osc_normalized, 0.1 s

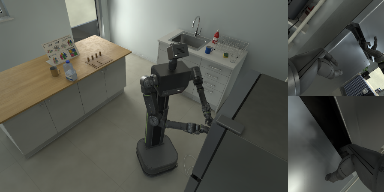R 544 173 1230, 31 67 67, 48 50 -72, 60, tips 13 3 105, 20 74 106, 5 76 106, -9 34 56, -18 33 50. L 345 255 1028, 50 -87 0, -87 -50 0, 5, tips 13 -27 105, 13 -53 106, 6 -37 63, -9 -34 56, -18 -32 50. Base. Camera 1156 -664 2287, -70 28 -66, 34 94 4

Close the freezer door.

[-0.005, -0.001, -0.002, -0.039, 0.025, -0.006, -0.78, 0.000, 0.000, 0.000, 0.001, 0.013, -0.003, 0.000, 0.007, 0.002, 0.000, 0.000, 0.000, 0.000, 0.000, 0.000, 0.000, 0.000, 0.000, 0.000, 0.000, 0.000, 0.87, 0.000, 0.000, 0.000, 0.000, 0.000, 0.000, 0.000, 0.000, 0.000, 0.000, 0.000, 0.000, 0.000, 0.000, 0.000, 0.000, 0.000, 0.000]
